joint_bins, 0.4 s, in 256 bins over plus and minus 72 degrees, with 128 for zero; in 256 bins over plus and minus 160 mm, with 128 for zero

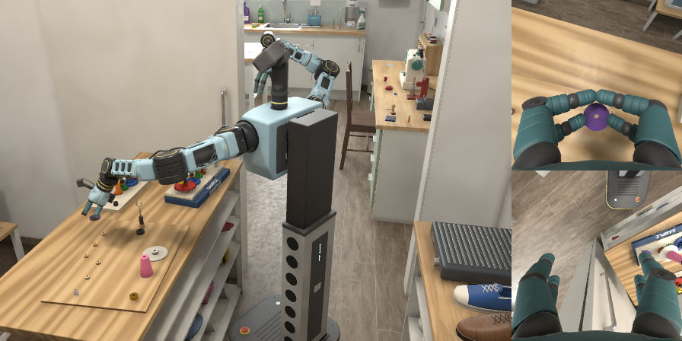R joints 137 67 -103 102 -65 116 129, 392 -329 397, 0 0 -100, 0 100 0, 112, tips 19 -66 131, 19 66 131, -19 66 131, -19 -66 131. L joints 70 100 -87 101 -119 55 -29, 426 619 116, 36 39 -85, 73 -69 0, 0, tips 19 6 109, 19 -8 108, -19 -21 109, -19 21 109. Torso joints 753. Base. Camera -975 1264 979, 61 -67 -43, -74 -67 -1

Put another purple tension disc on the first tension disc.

128 128 128 128 128 128 128 255 128 128 128 128 128 128 128 128 128 128 128 128 130 106 135 121 125 139 128 0 128 128 128 128 128 128 128 128 128 128 128 128 128 128 128 128
